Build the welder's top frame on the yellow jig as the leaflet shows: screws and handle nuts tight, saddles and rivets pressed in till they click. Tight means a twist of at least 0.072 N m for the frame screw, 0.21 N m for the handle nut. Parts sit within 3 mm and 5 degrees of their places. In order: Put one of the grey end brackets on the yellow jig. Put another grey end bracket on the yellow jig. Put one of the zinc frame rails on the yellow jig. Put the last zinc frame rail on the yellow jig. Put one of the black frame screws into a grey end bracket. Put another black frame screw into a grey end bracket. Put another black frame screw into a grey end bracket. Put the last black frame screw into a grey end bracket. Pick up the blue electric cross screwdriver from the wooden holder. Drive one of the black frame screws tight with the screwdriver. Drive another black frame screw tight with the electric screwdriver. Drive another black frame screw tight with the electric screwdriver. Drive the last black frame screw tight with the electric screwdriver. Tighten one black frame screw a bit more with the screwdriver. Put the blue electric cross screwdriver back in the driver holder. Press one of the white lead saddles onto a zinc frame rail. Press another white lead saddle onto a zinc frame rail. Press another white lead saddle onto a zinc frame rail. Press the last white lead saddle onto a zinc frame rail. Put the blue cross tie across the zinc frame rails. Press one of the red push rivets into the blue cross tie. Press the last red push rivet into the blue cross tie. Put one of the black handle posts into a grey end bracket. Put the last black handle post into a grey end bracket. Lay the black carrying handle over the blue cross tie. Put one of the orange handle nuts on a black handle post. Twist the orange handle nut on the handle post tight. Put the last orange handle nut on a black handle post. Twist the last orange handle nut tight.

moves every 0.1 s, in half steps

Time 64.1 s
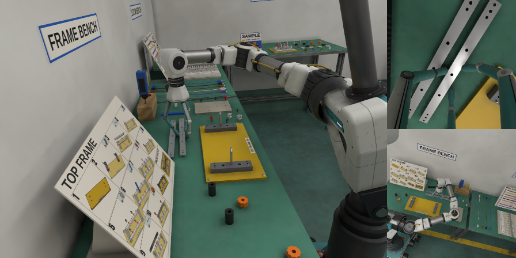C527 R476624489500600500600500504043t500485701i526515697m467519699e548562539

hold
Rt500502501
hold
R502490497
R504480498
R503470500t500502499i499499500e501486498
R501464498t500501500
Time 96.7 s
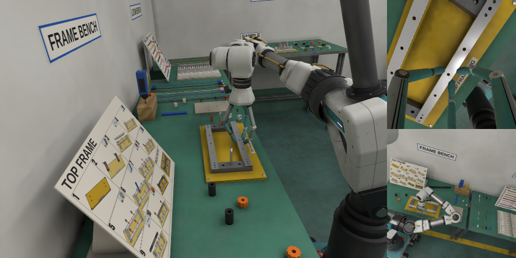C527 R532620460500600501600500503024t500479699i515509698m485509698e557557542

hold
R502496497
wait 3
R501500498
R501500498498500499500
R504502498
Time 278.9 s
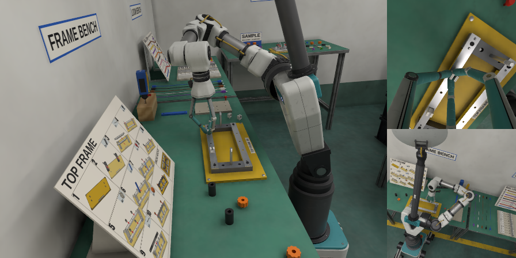C527 R502616474506600500600494502003t500495698i508504700m491504700e508534560

hold
hold
R500498497
R500500497
R501502496
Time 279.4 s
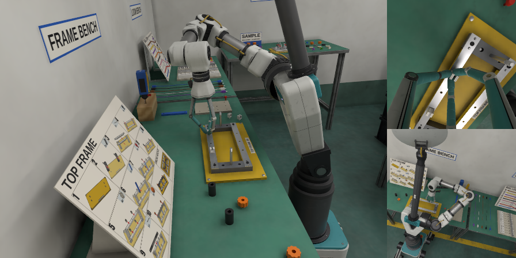C527 R502616474506600500600494502003t500495698i508504700m491504700e508534560

hold
R500504497
hold
hold
hold
R501500498
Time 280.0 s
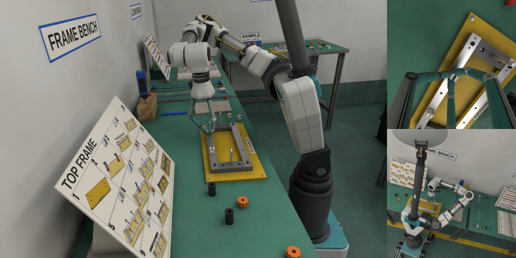C527 R502617474506600500600494502003t500495698i508504700m491504700e507534560

R501504498
hold
R500504497
hold
R500504497
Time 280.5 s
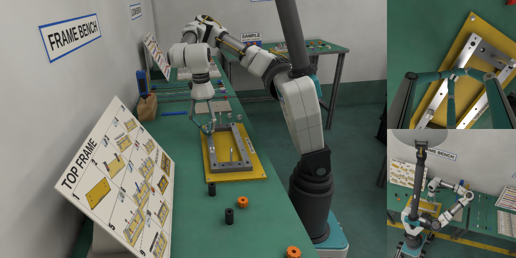C527 R502618474506600500600494502003t500495698i508504700m491504700e507534560

hold
R501506498
hold
R500508497
R498508499
hold
R500510500
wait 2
R501506498
R501502498
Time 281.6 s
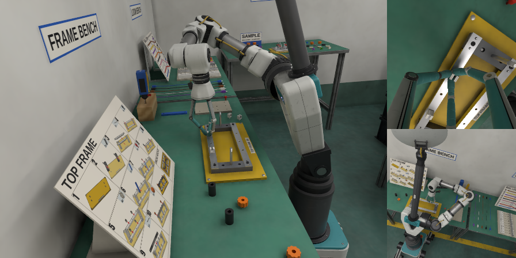C527 R502618474506600500600494502003t500495698i508504700m491504699e507535560

R501500498
R501496498
R501494498
R501492498
R501490498
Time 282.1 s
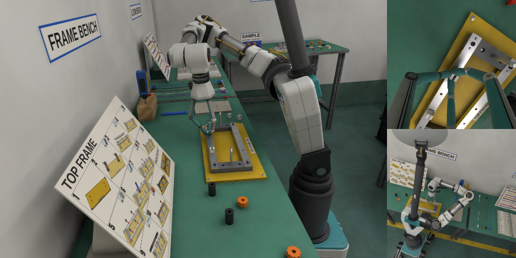C527 R502618474506600500600494502003t500495698i508504700m491504700e507535560

hold
hold
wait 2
R500498497
R500500497
R501502498
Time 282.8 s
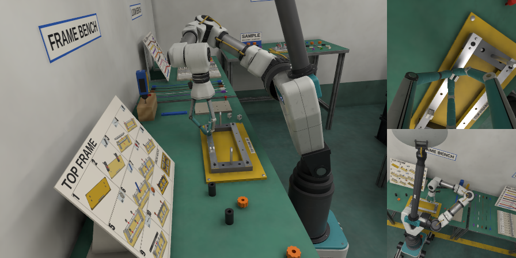C527 R502618474506600500600494502003t500495698i508504700m491504700e507534560

hold
R501500498
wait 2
Rt500502499i491496496m509496496
Rt500495500i498500498m502500498
Rt500487501i506504499m494505499
Rt500485501i509506500m491506500
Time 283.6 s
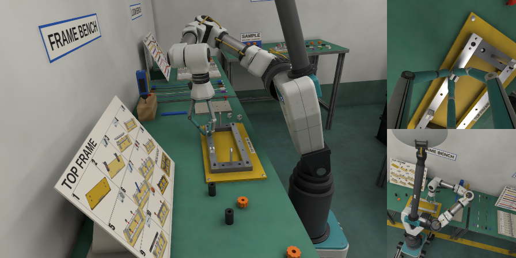C527 R502618474506600500600494502013t500486699i511506699m489506699e507535560

R502498497t500490501i510506501m491506501
Ri505503500m495503500
Rm499501500
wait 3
R501490498
R502482497
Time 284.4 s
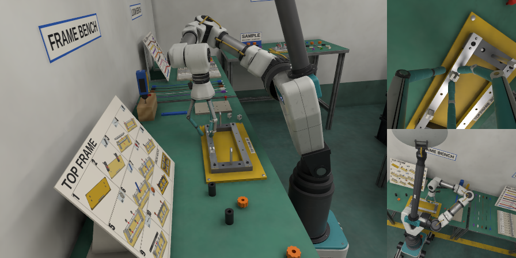C527 R502618474506600500600494502028t500480699i518510699m482511699e507535560

R502468497
R502460501502498501500
R501452526499488504500e533488533
R503448551500476507500
R505448572499466509500
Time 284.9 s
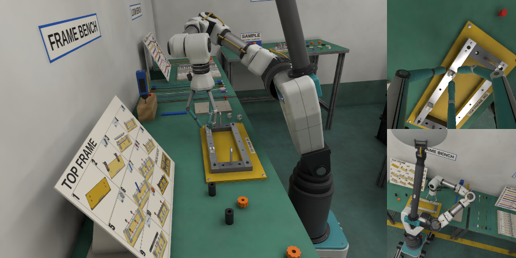C527 R502609478503600500600497508028t500480699i518510699m482511699e512532564

R506456581498462506500
R510470583499460504500
R517484583500460503500
R521494584502460501500
R524498583503460500500
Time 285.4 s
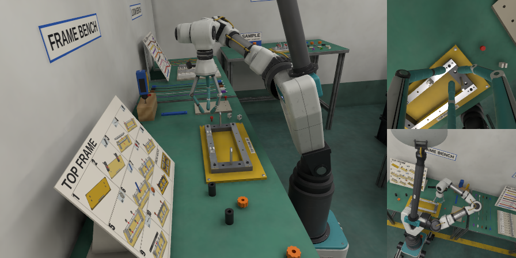C527 R504603496500600499593501538028t500480699i518510699m482511699e526539582

R523498582503460500500
R522496579503460500500
R519496567501466498500e567540548
R516498550501474498500
R508498527
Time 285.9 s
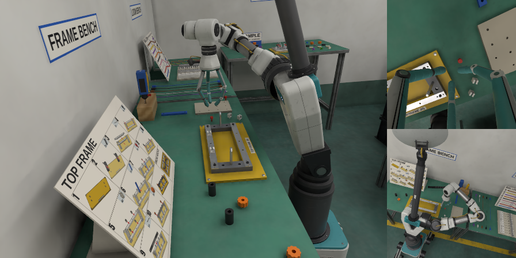C527 R508603513500600500579500562028t500480699i518510699m482511699e541549593

R503496510502494501500
R503496500
hold
hold
R501498498
R500498500
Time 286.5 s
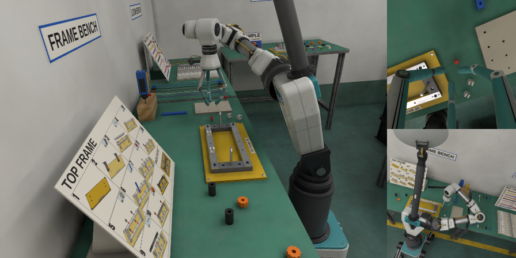C527 R508603515500600500577500564028t500480699i518510699m482511699e542549594

R500498503 B499502500
R499498504 B498503500
R499496504 B498504500
R497498508 B498505500
R496498512 B497506500
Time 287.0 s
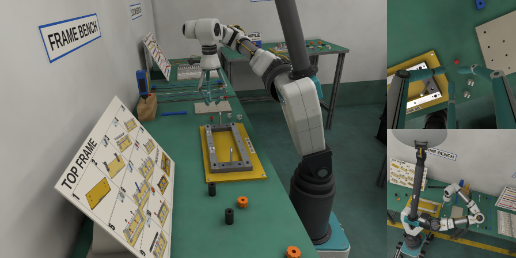C527 R508603515500600500577500564028t500480699i518510699m482511699e544550593

R495498514 B496507500
R494496515 B496508500
R492498519 B496508500
R492498521 B495509500
R491498526 B495510500
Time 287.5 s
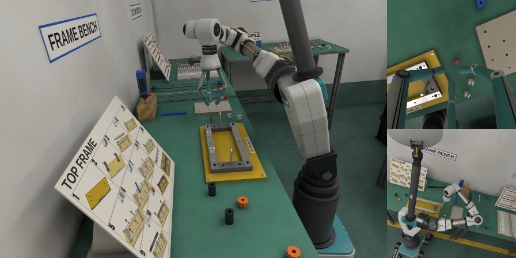C527 R509603515500600500577500564028t500480699i518510699m482511699e549552590

R491496526 B494511500
R489498526 B494512500
R490498527 B494512500
R489498529 B494513500
R488498531 B493513501
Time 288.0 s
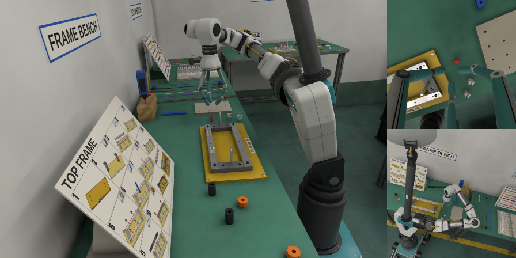C527 R509603515500600500577500564028t500480699i518510699m482511699e555556585

R487496532e526514511 B493514500
R487496532 B493514500
R487498535 B493514500
R487500535 B492514500
R486498537 B492515500
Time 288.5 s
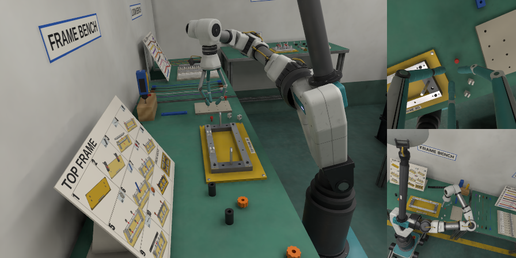C527 R509603515500600500577500564028t500480699i518510699m482511699e563558579

R486496537 B492515500
R486496534 B492515500
R487498535 B493515500
R486498537 B493515500
R485498536 B492515500
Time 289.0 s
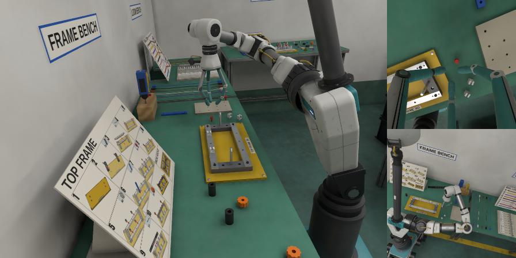C527 R509603515500600500577500564028t500480699i518510699m482511699e570561571

R487496535 B492515500
R487496535 B493514500
R486498534 B493514501
R487498532 B493514501
R488496531 B493513500
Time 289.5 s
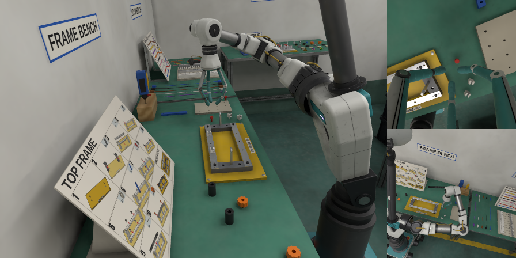C527 R509603514500600500577500564028t500480699i518510699m482511699e575563564

R489496529 B494512500
R491498530 B494512500
R490498527 B494511500
R491498526 B494511500
R491498523 B495510500
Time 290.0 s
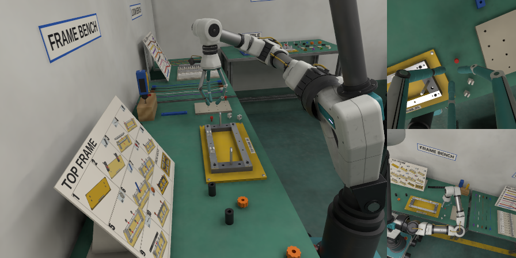C527 R509603515500600500577500564028t500480699i518510699m482511699e580564557

R492498521 B496509500
R492496519 B496508500
R494496518 B496507500
R495496514 B497506500
R495498514 B497506500
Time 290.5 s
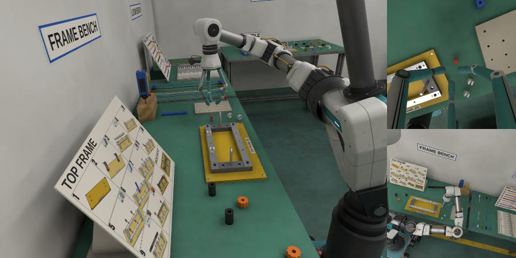C527 R509603515500600500577500564028t500480699i518510699m482511699e582564553

R495498511 B497505500
R498496506 B498504500
R499496504
B499501500
R502498501
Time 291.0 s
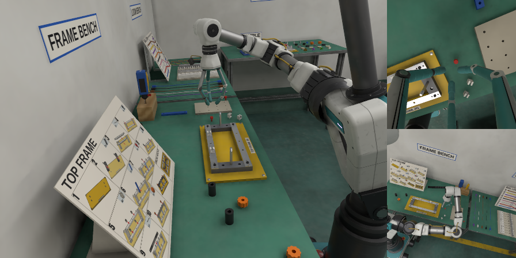C527 R509603515500600500577500564028t500480699i518510699m482511699e583564551

Re503496502
hold
hold
hold
hold
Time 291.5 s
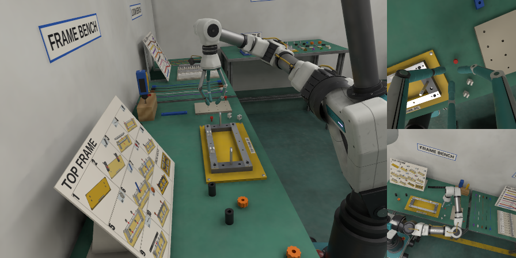C527 R509603515500600500577500564028t500480699i518510699m482511699e584564551

R517504504500494500500
R534512512500486500500
R558524522500478500500
R574532528500472500500
R575538529500472500500
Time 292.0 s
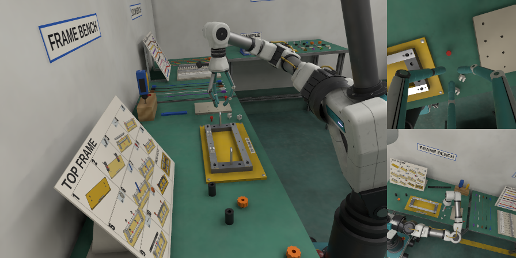C527 R519608519500600500567500574028t500480699i518510699m482511699e593569553

R566538525500476500500
R546536515
R530534509
R519528504
R513522502
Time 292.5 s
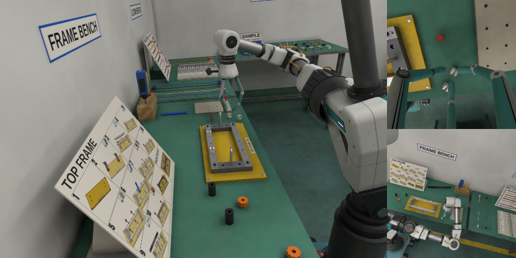C527 R527616523500600500561500579028t500480699i518510699m482511699e605575553

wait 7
R502496497
hold
hold
R502508497500498500500
R500518497500496500500
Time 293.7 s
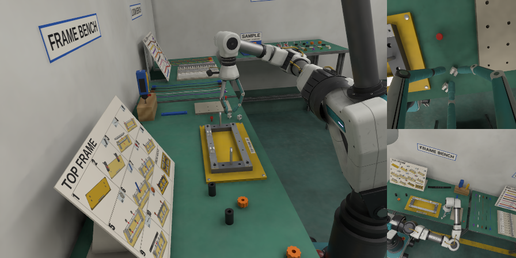C527 R528617523500600500561500579028t500480699i518510699m482511699e606576553

R501522498500494500500
R501520498
R502516497
R502512497
R501506498
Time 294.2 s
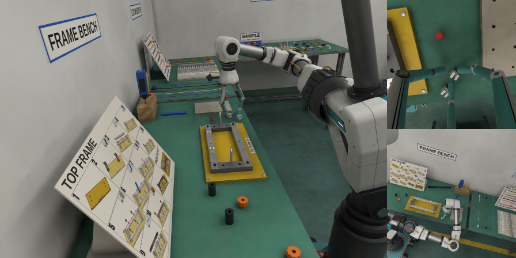C527 R528623522500600500558500581028t500480699i518510699m482511699e608576553

hold
hold
hold
R503498500
R503500500
hold
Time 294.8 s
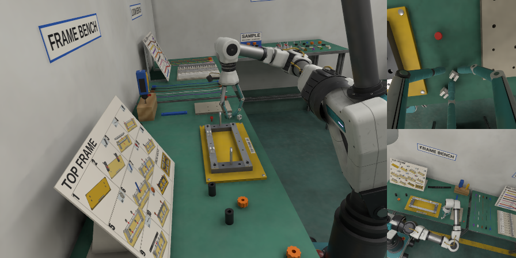C527 R528623523500600500558500581028t500480699i518510699m482511699e608577552

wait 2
Rt500503500i498499500m502499500
Rt500505500i496498500m504497500
Rt500505500
Rt500505500i497498500m504497500
Rt500505500i497498500m504498500
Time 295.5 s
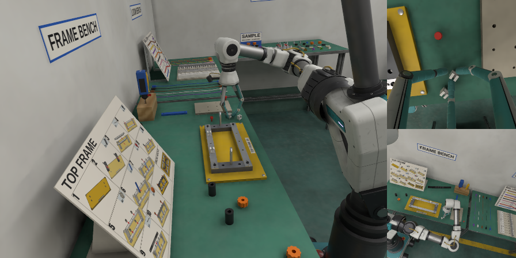C527 R528623523500600500558500581018t500486699i514508699m486508699e608577552

Rt500505500i497498500m504498500
Rt500505500i497498500m504498500
Rt500505500i497498500m504498500
Rt500505500i496498500m504498500
Rt500505500i500501500m501500500
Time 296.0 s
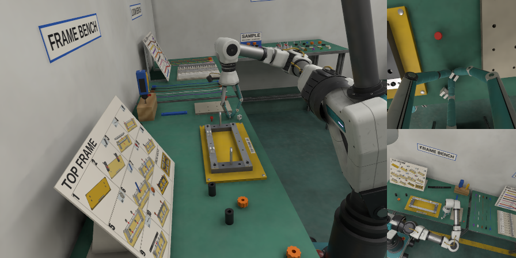C527 R528623523500600500558500581008t500492700i511506699m491505700e608577552

Rt500503498i495497498m505497497
Rt500506497i491494496m510494496
Rt500505497
Ri491495497m509495497
Ri491496497
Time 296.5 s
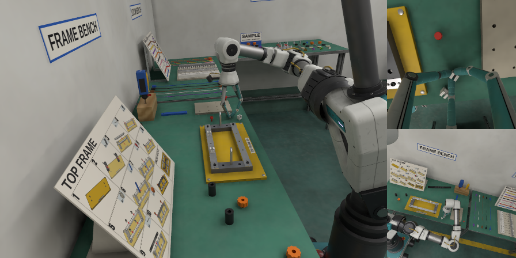C527 R528623523500600500558500581006t500494699i511505699m492505699e608577552

hold
hold
R501492498
R501488498
R501484498
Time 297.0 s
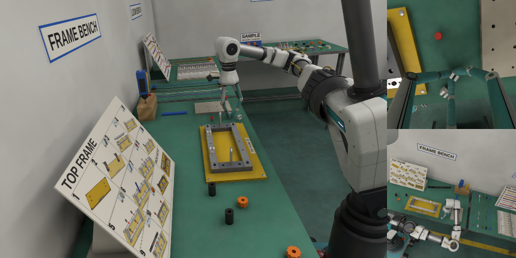C527 R528622523500600500558500581006t500494699i510505699m492505699e608576552

R501484498
R501484498
R501486498
R502488497
hold
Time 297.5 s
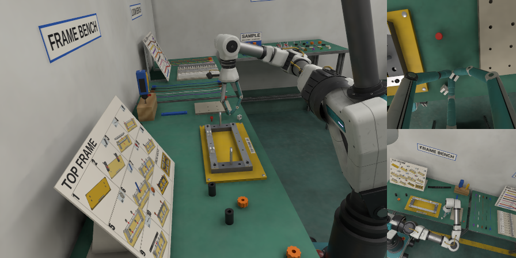C527 R528620523500600500559500581006t500494699i510505699m492505699e607576553

hold
Ri490497496
hold
R501496496
R503484490500504500500
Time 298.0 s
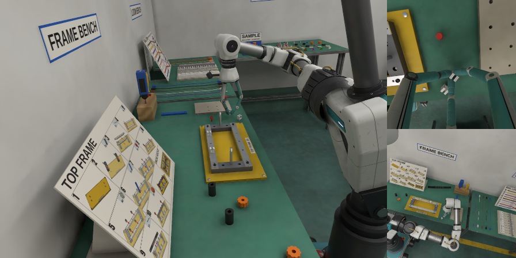C527 R528620523500600500559500581006t500494699i510506699m491505699e607576553

R506468482500510500500
R509444470500516500500
R510432458500520500500t500505499i491496497m510497496
R510440438500526500500
R511456419500534500500
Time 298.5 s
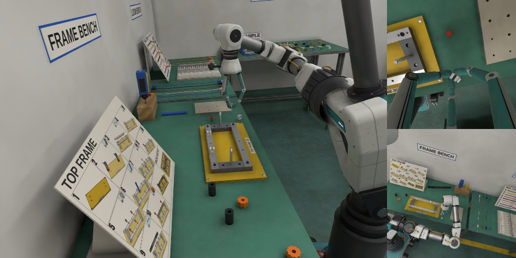C527 R529609514500600500570500571006t500494699i510506699m492505699e602573553

R511474405501538498500
R511484395501542498500
R509490391500542500500
R509494391498542499500
R507496390497540500500
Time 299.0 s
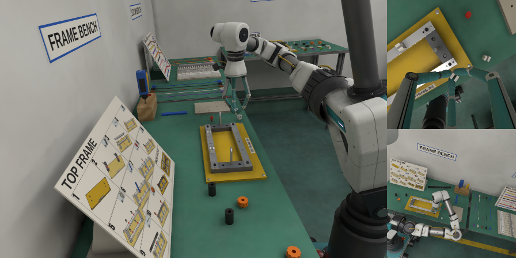C527 R531606494500600501587500549006t500494699i510506699m492505699e587566552

R504498390496536502500
R502498391495532504500
R500500392495530504500
R498502393495528504500
R496504392495528504500
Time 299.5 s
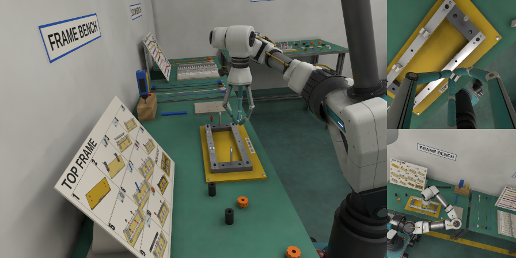C527 R530606467497600499597503524006t500494699i510506699m492505699e567559546

R497502390495528504500
R499502391495526504500
R500506400495524504500
R501512412496522502500
R502522442
